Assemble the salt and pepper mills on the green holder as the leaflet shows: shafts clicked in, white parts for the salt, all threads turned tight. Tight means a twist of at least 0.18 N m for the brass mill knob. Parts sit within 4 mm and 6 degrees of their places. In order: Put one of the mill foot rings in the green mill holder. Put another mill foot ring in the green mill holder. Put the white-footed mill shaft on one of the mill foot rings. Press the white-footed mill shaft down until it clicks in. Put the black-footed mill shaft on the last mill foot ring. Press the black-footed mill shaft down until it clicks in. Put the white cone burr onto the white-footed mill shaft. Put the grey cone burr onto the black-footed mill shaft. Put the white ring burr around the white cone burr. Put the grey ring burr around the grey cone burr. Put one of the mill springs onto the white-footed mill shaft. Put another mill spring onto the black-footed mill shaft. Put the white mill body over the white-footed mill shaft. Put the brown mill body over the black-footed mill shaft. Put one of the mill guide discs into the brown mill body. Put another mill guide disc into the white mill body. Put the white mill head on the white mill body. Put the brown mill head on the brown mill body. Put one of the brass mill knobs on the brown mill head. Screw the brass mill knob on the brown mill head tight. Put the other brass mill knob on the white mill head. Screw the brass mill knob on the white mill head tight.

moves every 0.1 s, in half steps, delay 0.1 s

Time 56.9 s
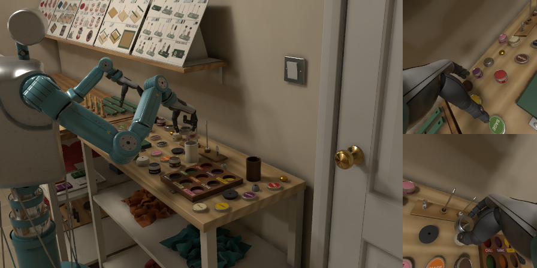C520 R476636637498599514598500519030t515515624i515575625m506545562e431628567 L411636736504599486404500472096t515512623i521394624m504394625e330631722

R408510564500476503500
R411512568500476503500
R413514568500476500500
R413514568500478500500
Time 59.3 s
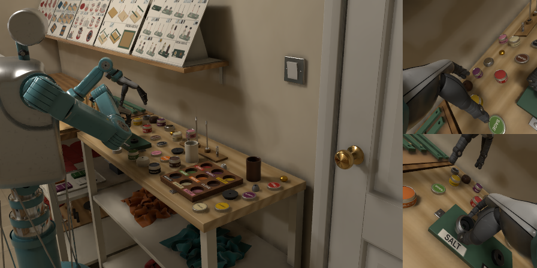C520 R404655697490599511574500567030t515515624i515575625m506545562e415630609 L411636736504599486404500472096t515512623i521394624m504394625e330631722

R500514500
R500510500
hold
hold
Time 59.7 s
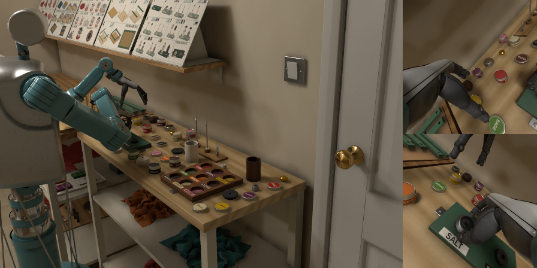C520 R404658697490599511574500567030t516515624i515575625m506545562e414631608 L411636736504599486404500472096t515512623i521394624m504394625e330631722

Rt499508499
hold
Lm500501500
Li498500500m500515500
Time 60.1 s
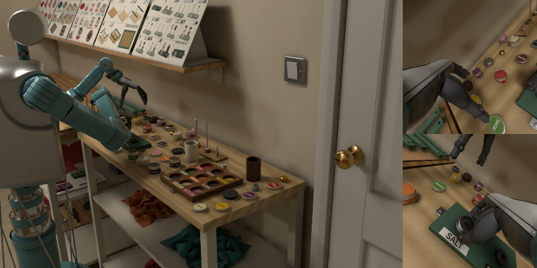C520 R404658697490599511574500567030t515515624i515575625m506545562e414631608 L411636736504599486404500472096t515512623i521394624m504394625e330631722

Li496500500m500547485
Li495500500m501555465
Lm502541453
Li498500500m502518464
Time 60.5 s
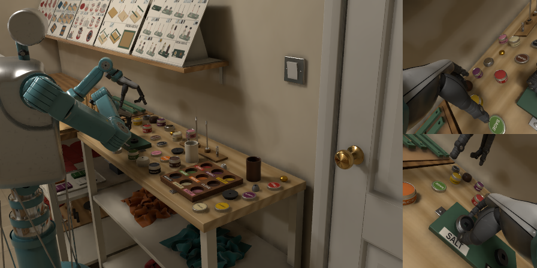C520 R404658697490599511574500567030t515515624i515575625m506545562e414631608 L411636736504599486404500472076t515512623i517395624m505447601e330631722

hold
hold
hold
Rt500504500i500496500 Lt500495501i500505501
R500498500t500499500i500499500 Lt500489501i500511501
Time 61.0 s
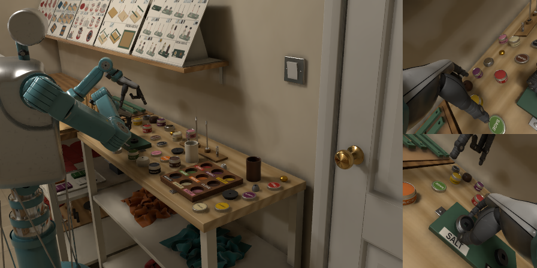C520 R404658697490599511574500567031t515515624i515575625m506545562e414631608 L411636736504599486404500472071t515512623i516395624m506457575e330631722

Ri500501500 Lt500487501i500511501
R500496500t500499500i500502500 Lt500494500
R503478498t500498500i500502500 Lt500495500i500505500
R510458493t500497500i500503500 Lt500495501i500507501m500500499
